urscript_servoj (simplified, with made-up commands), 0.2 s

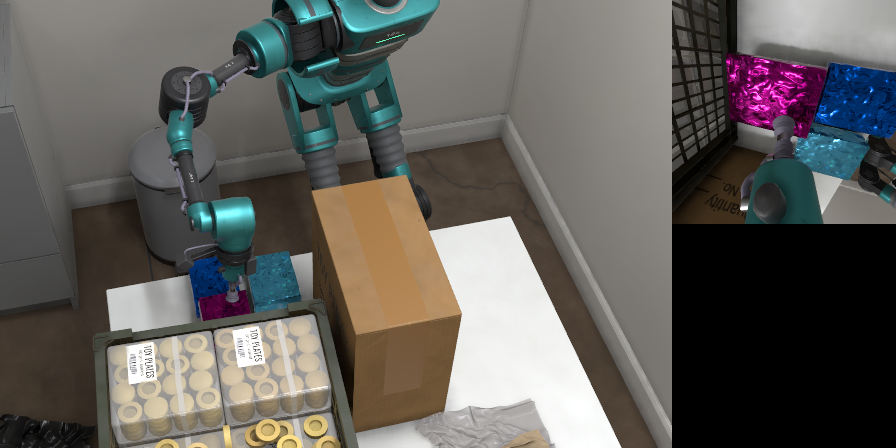R joints 136 74 -121 67 -89 68 75, 479 -520 102, 18 -17 -97, -98 -16 -15, 40. Torso joints 372. Camera 1526 -835 1558, -58 30 -76, 44 90 1
servoj([2.3809, 1.2871, -2.1063, 1.1625, -1.5503, 1.1889, 1.3024])
rq_move(0)
set_torso([0.372])

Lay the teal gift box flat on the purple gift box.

servoj([2.4497, 1.4112, -2.0944, 1.4647, -1.7158, 1.1971, 1.5067])
